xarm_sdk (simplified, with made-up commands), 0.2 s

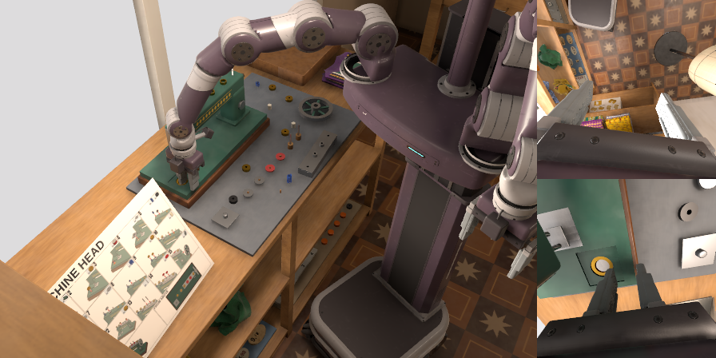R 494 -406 87, 1 -1 -100, -33 94 -1, 30. L 294 359 432, 0 0 -100, 0 100 0, 94. Base. Camera 946 574 1230, -41 -54 -73, -79 61 -1
right.set_servo_cartesian([494.1, -406.0, 86.6, -179.3, 0.1, -160.5])
right.set_gripper_position(275)
left.set_servo_cartesian([293.9, 358.6, 431.7, 180.0, -0.1, 180.0])
left.set_gripper_position(850)
base.move(0.0, 0.0, 0.0)

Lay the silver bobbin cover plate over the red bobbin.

right.set_servo_cartesian([484.7, -359.6, 80.8, -179.5, 0.1, -160.5])
right.set_gripper_position(247)
left.set_servo_cartesian([294.0, 358.8, 431.6, 180.0, -0.1, 180.0])
